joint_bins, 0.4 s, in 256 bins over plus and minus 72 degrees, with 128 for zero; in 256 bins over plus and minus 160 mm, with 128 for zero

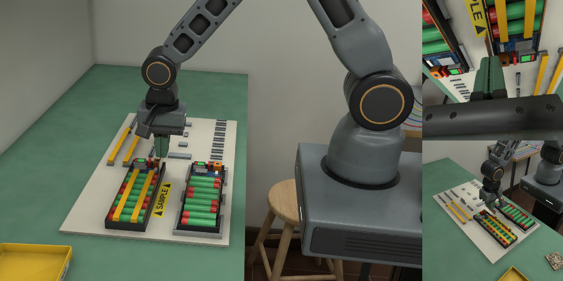R joints 2 29 114 -4 38 -90, 477 -22 86, 0 -5 -100, 100 4 0, 0. Torso joints 515. Base. Camera 291 849 559, 8 -89 -45, -99 -11 5

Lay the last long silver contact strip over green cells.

105 120 142 125 123 154 0 128 128 128 128
